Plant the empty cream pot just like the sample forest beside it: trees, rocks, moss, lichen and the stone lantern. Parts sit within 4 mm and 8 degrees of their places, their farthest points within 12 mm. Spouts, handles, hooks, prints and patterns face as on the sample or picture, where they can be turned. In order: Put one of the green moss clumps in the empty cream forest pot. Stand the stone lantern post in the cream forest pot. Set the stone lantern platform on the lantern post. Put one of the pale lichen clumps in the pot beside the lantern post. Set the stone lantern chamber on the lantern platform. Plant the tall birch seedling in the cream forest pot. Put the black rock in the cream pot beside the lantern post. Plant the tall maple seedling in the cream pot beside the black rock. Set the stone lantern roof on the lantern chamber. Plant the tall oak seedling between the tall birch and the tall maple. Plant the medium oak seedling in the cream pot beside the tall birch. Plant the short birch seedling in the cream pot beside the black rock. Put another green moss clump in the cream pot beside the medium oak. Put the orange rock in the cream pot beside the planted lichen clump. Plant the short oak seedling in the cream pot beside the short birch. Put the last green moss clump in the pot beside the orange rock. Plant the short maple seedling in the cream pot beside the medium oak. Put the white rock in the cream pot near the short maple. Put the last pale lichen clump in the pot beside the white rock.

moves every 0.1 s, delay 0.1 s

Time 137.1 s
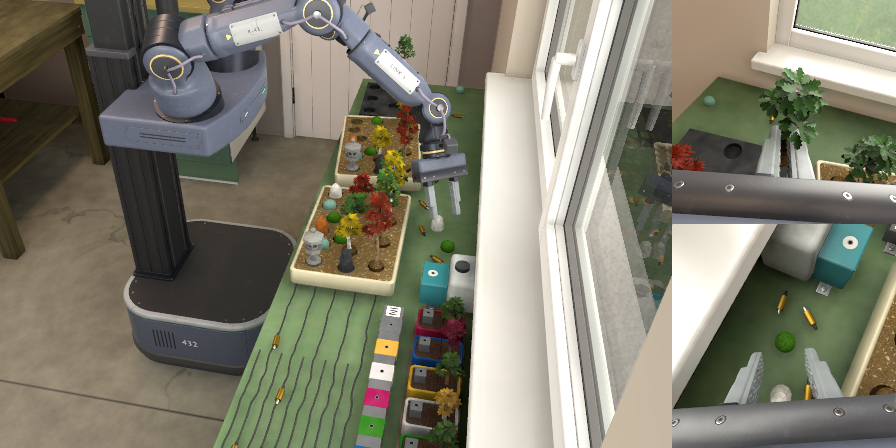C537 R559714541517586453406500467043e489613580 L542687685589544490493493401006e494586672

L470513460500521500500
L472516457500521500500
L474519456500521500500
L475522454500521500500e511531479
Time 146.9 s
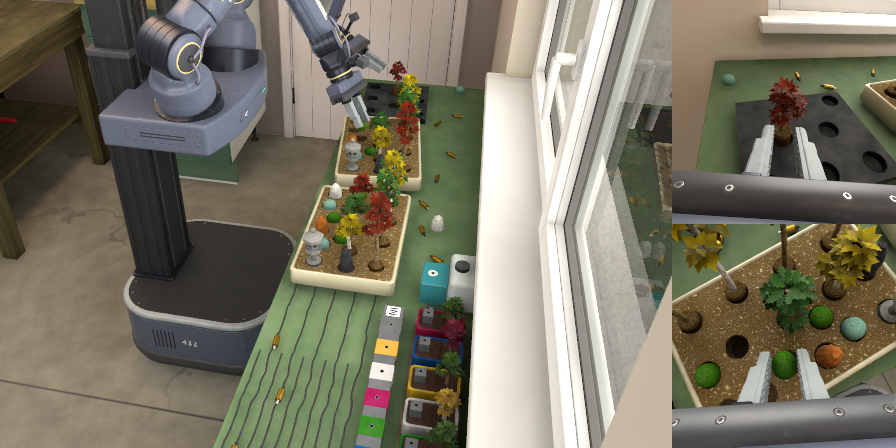C537 R516710639543587474449499414026e456591638 L533709727582541460456500410020e504617716

hold
hold
R500506499
R500512498501500499500
R499516498
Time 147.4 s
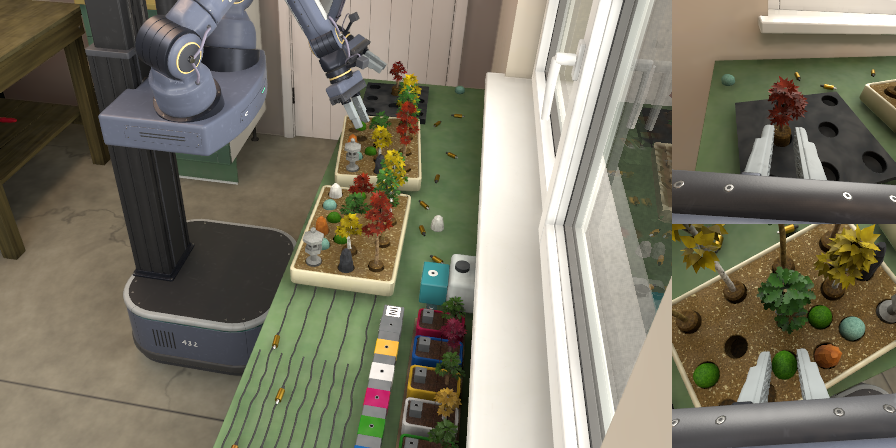C537 R516712639543587474449499414026e457592639 L533709727582541460456500410020e504617716

R499515499
R499513499
R499510499
R499505500
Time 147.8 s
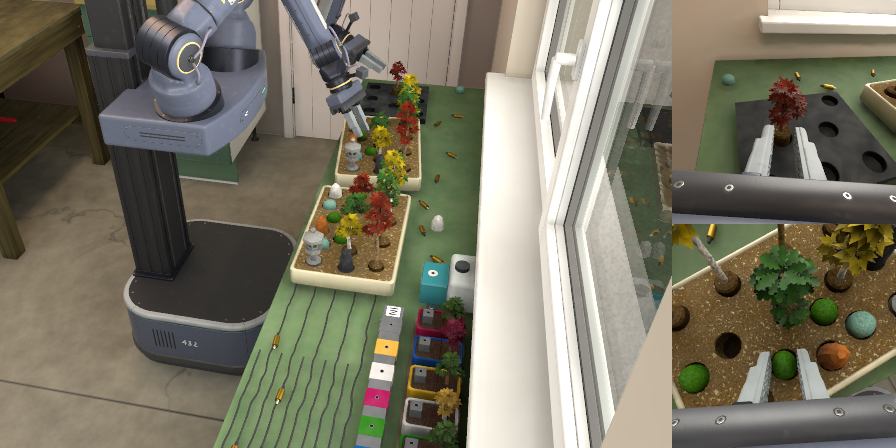C537 R516717638543587475449500414026e457596642 L533709727582541460456500410020e504617716

hold
hold
hold
R499500499500500500510
hold
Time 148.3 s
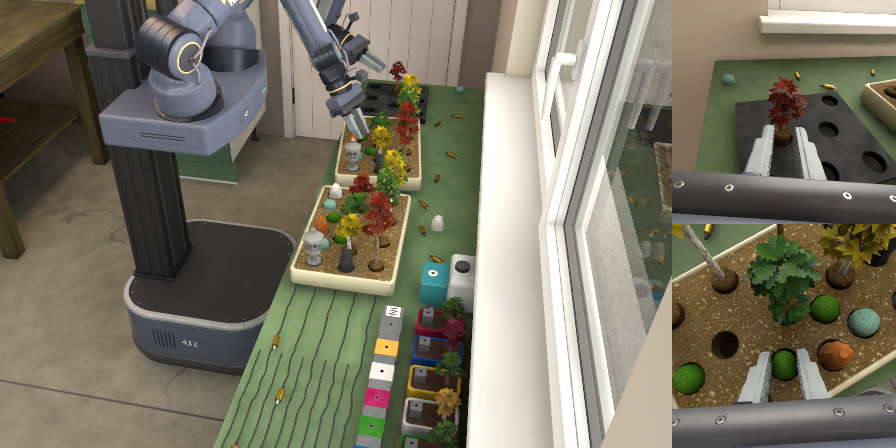C537 R516719639543587475449500414026e457598643 L533709727582541460456500410020e504617716

hold
hold
R499498500 L500500499
R497492501 L503505497
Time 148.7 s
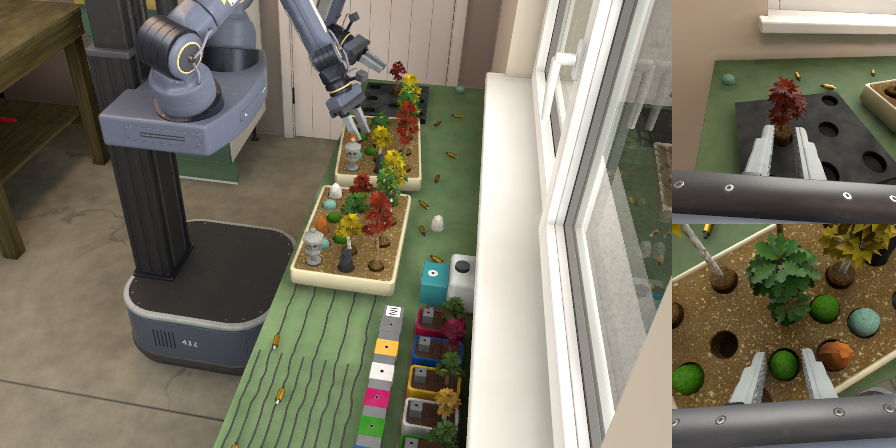C537 R516719639543587475449500414036e457598643 L533709727582541460456500410020e504617716

R495485502 L507513496500500499500
R493476499 L512520494
R492469493 L515522492501500500497
R494461482501502501500 L516516491501499500496
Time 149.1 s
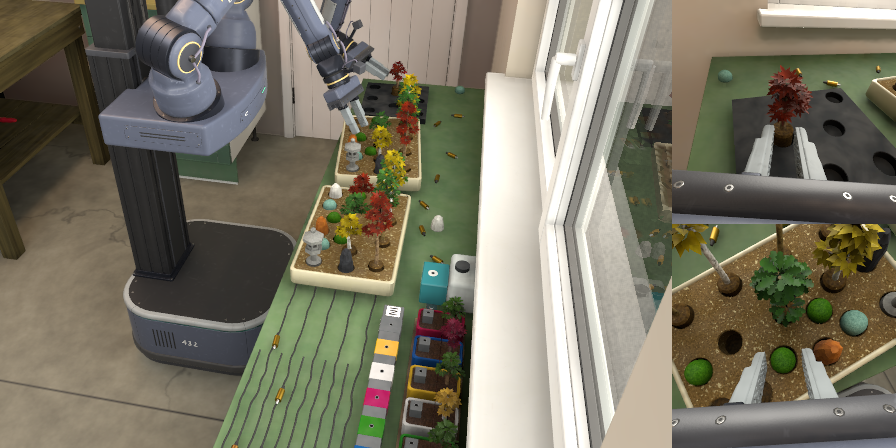C537 R513710638543587475449500414036e454590640 L538716725582541460456500410020e505623715

R496456472502504502506e500460456 L515508491
R500455466502506504500e504461445 L513503492
R504456463502506505500 L511500493500500500497
R507459462503507505500 L506499496
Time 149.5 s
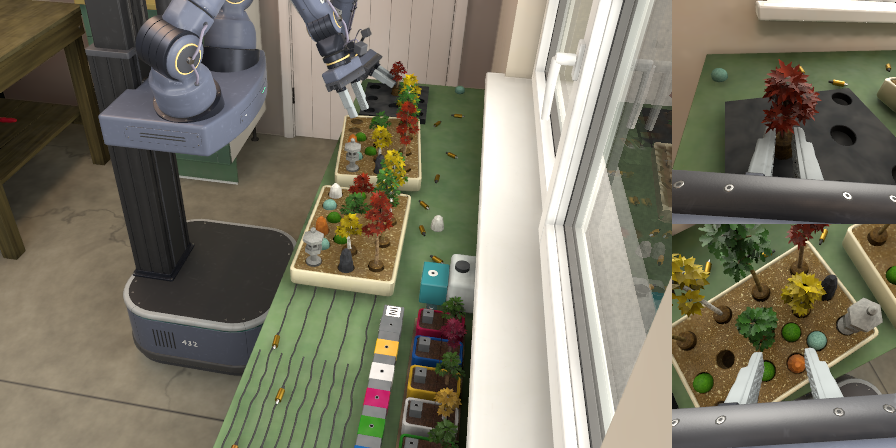C537 R514692626537589475444500417042e454574619 L544719722583541461457501410013e507625712

R508463462503507504500 L502498499500500500497
R508473470503506503500
R507483479502504502500 L499499500500500500497
R503492489
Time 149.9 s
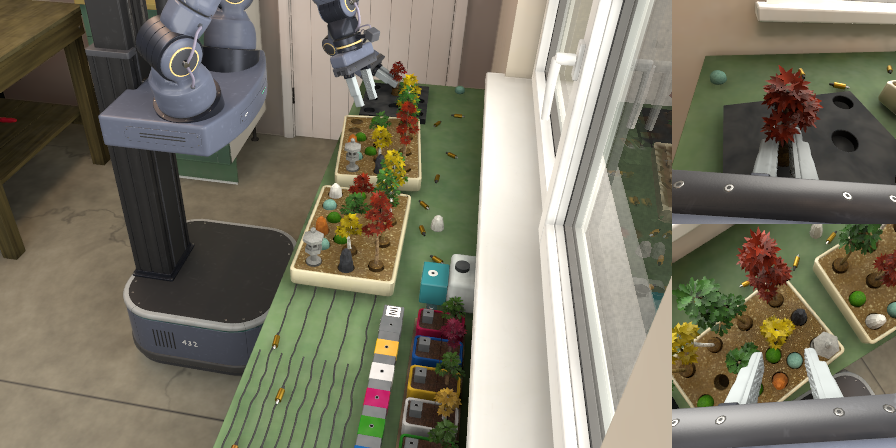C537 R517681614531592476437501422042e454568604 L545719722582541461457501410007e507624712

hold
hold
hold
hold
